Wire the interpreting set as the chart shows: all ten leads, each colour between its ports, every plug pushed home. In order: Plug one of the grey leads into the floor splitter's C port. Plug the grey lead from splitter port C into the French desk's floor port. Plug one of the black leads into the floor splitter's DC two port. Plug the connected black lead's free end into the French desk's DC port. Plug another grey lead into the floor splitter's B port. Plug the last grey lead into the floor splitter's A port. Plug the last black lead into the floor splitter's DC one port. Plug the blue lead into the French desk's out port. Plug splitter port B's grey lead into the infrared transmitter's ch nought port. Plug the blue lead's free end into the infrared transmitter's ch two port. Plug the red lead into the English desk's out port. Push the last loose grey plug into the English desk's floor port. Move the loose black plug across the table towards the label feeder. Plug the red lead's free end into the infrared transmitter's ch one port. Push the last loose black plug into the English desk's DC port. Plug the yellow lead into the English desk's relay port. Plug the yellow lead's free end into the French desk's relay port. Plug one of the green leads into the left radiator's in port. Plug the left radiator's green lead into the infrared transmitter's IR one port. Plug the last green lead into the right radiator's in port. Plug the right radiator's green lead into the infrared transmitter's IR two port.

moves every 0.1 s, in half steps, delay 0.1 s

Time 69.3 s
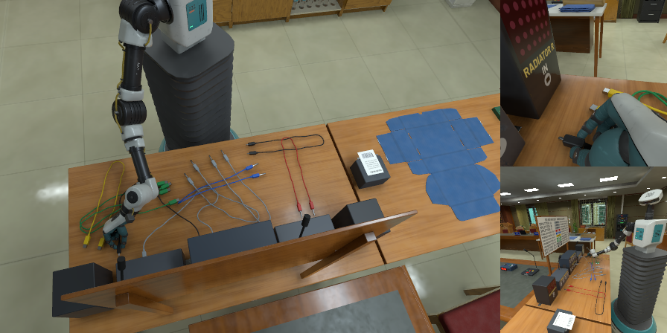C563 R404805312509579439401500485003t516533624i516560625m507543574r490540566l479539560e412744421

Rt500513496i502488496l501500497
Rm500500497r500500497l501500497
Rm500500497r500500497l501501497
Rm500500497r500500497
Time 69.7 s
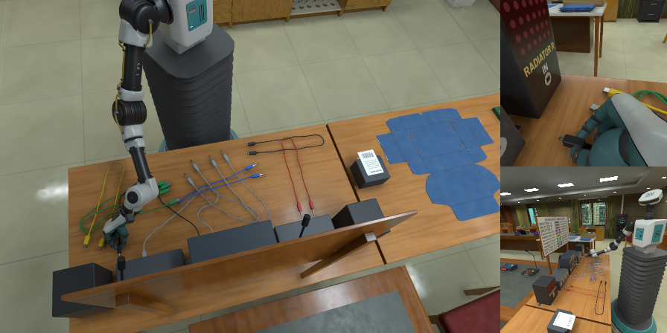C563 R404805312509579439401500485001t516535624i516559625m507543570r490540562l479539556e412744421

Rm500500497r500500497l500500498
R498496505t500515495i502485495m500500497r500500497l500500498
R495494521t501525490i504476489m500500497r500501498
R491490537t503530486i506471485m500500497r500501498l500501498
R486486553t502523491i504478490m500500497
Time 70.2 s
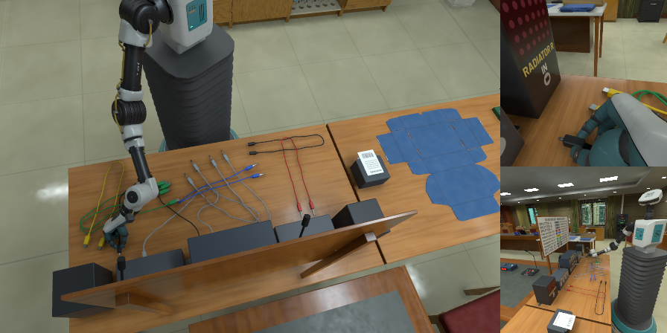C563 R404805314509579439401500485001t516535624i517558625m507544566r491540559l479540553e408745424

R486484558t501514495i501486495r499501498
R485484561m500501498l500501499
R487482560t502518493i503483493r499501499
R489468551t502515495i503485494r500501499
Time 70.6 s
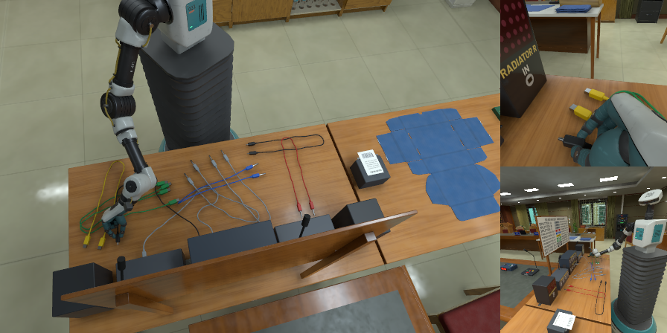C563 R401803325509579439401500485001t516535624i516559625m507544563r490541557l479541551e396745432

R494452540t502518493i503482492r500502499
R504436520500498500500t502515495i503485494
R520432503500494500500t502518493i503482493
R549444473500490500500t502521492i504479491
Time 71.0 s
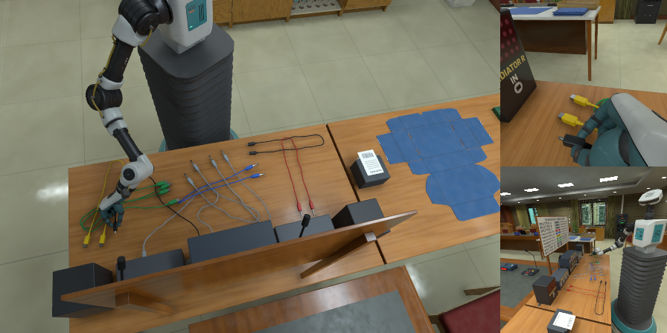C563 R401793331510579439401500484001t516535624i516559625m507545563r490543556l478541551e385739434

R572466449500486500500t501513495i502486495
R573490433500488500500t501513496i502487495
R554510432500492500500
R532520433t502516494i502483493
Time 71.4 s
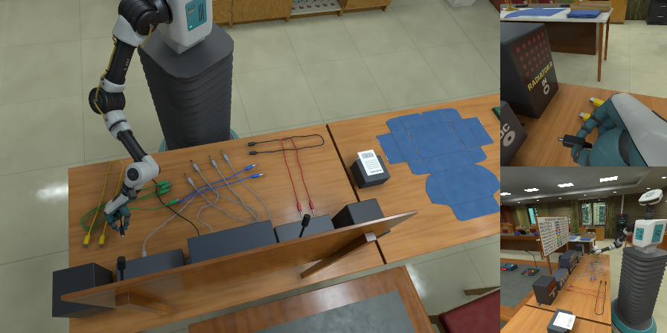C563 R412789322514579440403500477002t515535624i516559625m507545563r490543556l478541551e398743428

R521524434t503520492i503481492
R515522444498500501500t503523491i504478491
R511516458t504525489i505475489
R508510477t504528487i505472486
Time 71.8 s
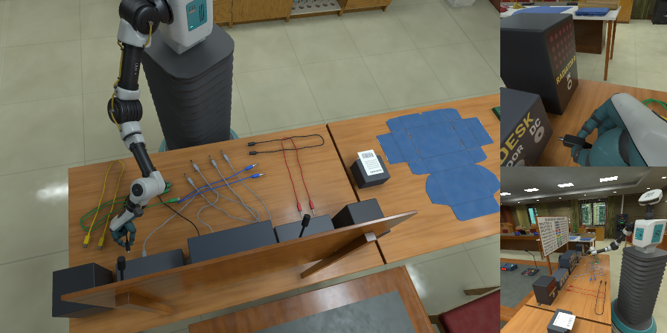C563 R416794310515579440403500476001t516536624i516559625m507545563r490543556l478541551e413744420

Rt504529486i506471485
Rt503522491i504477490
Rt502513495i502485494m500501499l500501499
Rt502512496i502486495
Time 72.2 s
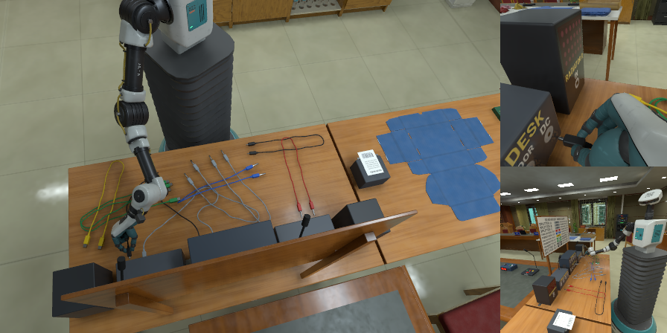C563 R416795307515579440403500476001t516536624i517559625m507545562r490543556l478542551e414743419

hold
Ri502487495m500500501
R499496503
hold
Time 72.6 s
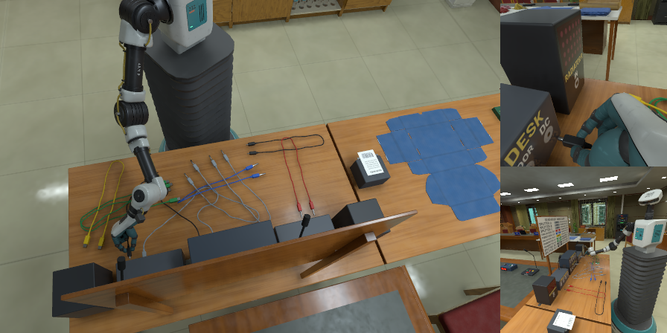C563 R416795307515579440403500476002t516535624i516559625m507545562r490543556l478542550e414743419

R499494503
hold
hold
hold
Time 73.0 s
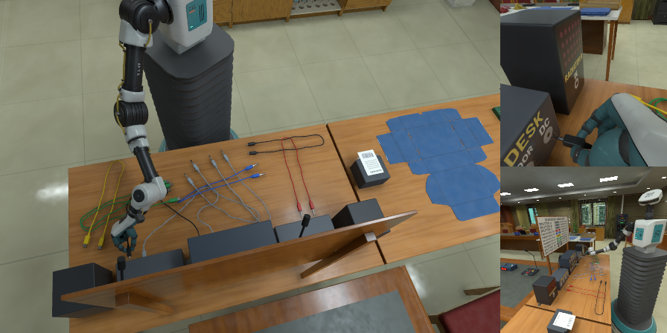C563 R416795307515579440403500476002t516535624i516559625m507545563r490543556l478542550e414743419

R503496494
R505496484503502501500
R507494480
R507496485
R506496490
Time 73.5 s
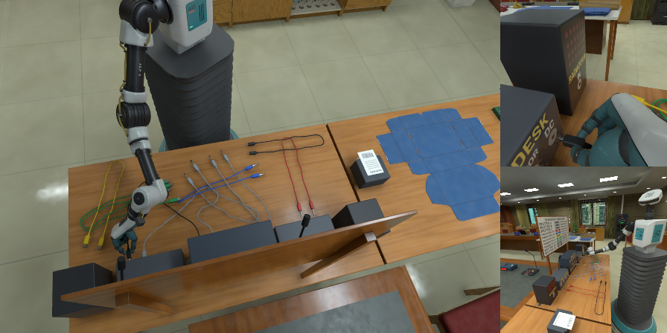C563 R417795304514579441403500477002t516535624i516559625m507545563r490543556l478542550e419742416

R504496491
R502494495
hold
Rt503517494i503484494l500499501
